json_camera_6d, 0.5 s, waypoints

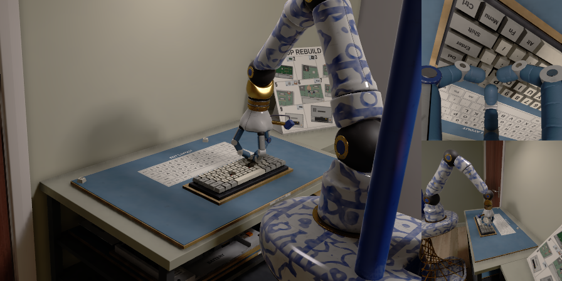R 119 51 1534, -6 93 36, -69 22 -69, 17, tips 0 -17 132, 15 7 132, -14 7 133. Base. Camera 635, 6 -93 -36
{"arm": {"position": [0.119, 0.051, 1.534], "rotation": [0.722, 0.293, -0.627, -0.689, 0.222, -0.690], "gripper": 0.017, "thumb": [0.000, -0.017, 0.132], "index": [0.015, 0.007, 0.132], "middle": [-0.014, 0.007, 0.133]}, "base": [0.000, 0.000, 0.000]}

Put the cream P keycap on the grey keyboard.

{"arm": {"position": [0.119, 0.055, 1.536], "rotation": [0.722, 0.294, -0.626, -0.689, 0.222, -0.690], "gripper": 0.013, "thumb": [0.000, -0.017, 0.132], "index": [0.012, 0.007, 0.131], "middle": [-0.011, 0.007, 0.131]}, "base": [0.000, 0.000, 0.000]}
